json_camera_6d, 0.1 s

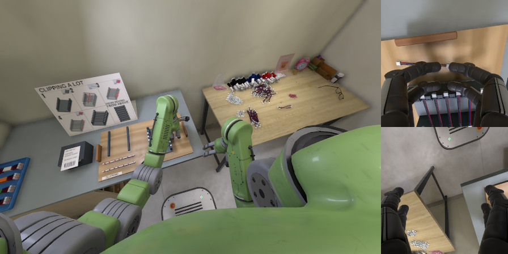R 148 126 631, 0 45 90, -100 -3 2, 126, tips 18 -79 144, 18 78 144, -18 78 144, -18 -78 144. L -89 37 760, 4 52 85, 17 84 -52, 11, tips 18 14 131, 18 -13 130, -18 -14 130, -18 14 131. Base. Camera 714, 0 -53 -85
{"right": {"position": [0.148, 0.126, 0.631], "rotation": [-0.034, 0.895, -0.445, -0.999, -0.028, 0.018], "gripper": 0.126, "thumb": [0.018, -0.079, 0.144], "index": [0.018, 0.078, 0.144], "middle": [-0.018, 0.078, 0.144], "ring": [-0.018, -0.078, 0.144]}, "left": {"position": [-0.089, 0.037, 0.760], "rotation": [0.985, -0.164, 0.052, 0.167, 0.835, -0.524], "gripper": 0.011, "thumb": [0.018, 0.014, 0.131], "index": [0.018, -0.013, 0.130], "middle": [-0.018, -0.014, 0.130], "ring": [-0.018, 0.014, 0.131]}, "base": [0.000, 0.000, 0.000]}

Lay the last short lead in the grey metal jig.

{"right": {"position": [0.148, 0.126, 0.631], "rotation": [-0.034, 0.896, -0.444, -0.999, -0.028, 0.018], "gripper": 0.126, "thumb": [0.018, -0.079, 0.144], "index": [0.018, 0.079, 0.144], "middle": [-0.018, 0.079, 0.144], "ring": [-0.018, -0.079, 0.144]}, "left": {"position": [-0.074, 0.046, 0.773], "rotation": [0.988, -0.151, 0.023, 0.141, 0.841, -0.522], "gripper": 0.011, "thumb": [0.018, 0.013, 0.131], "index": [0.018, -0.013, 0.130], "middle": [-0.018, -0.013, 0.131], "ring": [-0.018, 0.014, 0.131]}, "base": [0.000, 0.000, 0.000]}
